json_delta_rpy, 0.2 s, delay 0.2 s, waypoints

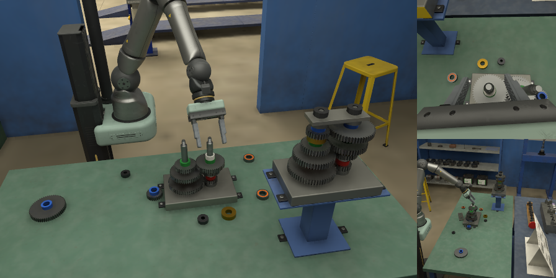R 309 -482 201, 6 -64 -77, -100 -10 0, 67. Base. Camera 170 -1362 797, 12 83 -55, 99 -16 -2

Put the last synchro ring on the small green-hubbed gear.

{"arm": {"position": {"x": 18.7, "y": -71.1, "z": -47.4}, "rotation": {"roll": 24.5, "pitch": 1.9, "yaw": -3.4}}, "base": {"forward": 0.4, "left": 0.0, "turn_left": 0.0}}
